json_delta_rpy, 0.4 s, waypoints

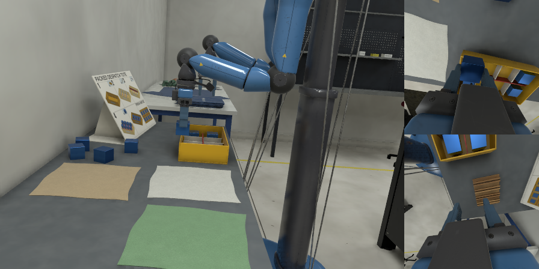R 307 -243 1002, 0 0 -100, 100 1 0, 53. L 392 137 938, 1 0 -100, 4 -100 0, 48. Base. Camera 347 1302 1193, -2 -97 -25, -100 0 7

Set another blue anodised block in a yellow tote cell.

{"right": {"position": {"x": -0.4, "y": 0.0, "z": 0.1}, "rotation": {"roll": 0.0, "pitch": -0.1, "yaw": 0.0}}, "left": {"position": {"x": -35.9, "y": -9.7, "z": -18.0}, "rotation": {"roll": -0.3, "pitch": 0.4, "yaw": -1.5}, "grip": 0.40}, "base": {"forward": 0.2, "left": 0.2, "turn_left": 0.0}}
